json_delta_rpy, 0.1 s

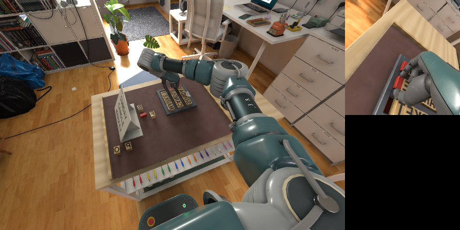R 640 -221 40, 0 1 -100, -1 -100 -1, 17, tips 15 25 124, 15 70 125, 6 43 74, -10 40 66, -21 39 60. Base. Camera 122 -30 551, 54 -21 -81, -36 -93 0

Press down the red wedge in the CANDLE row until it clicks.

{"arm": {"position": {"x": 0.0, "y": -0.3, "z": 1.1}, "grip": 0.16, "ring": {"ring_x": 0.0, "ring_y": 0.0, "ring_z": -0.9}, "little": {"little_x": 0.7, "little_y": -0.1, "little_z": -1.1}}}
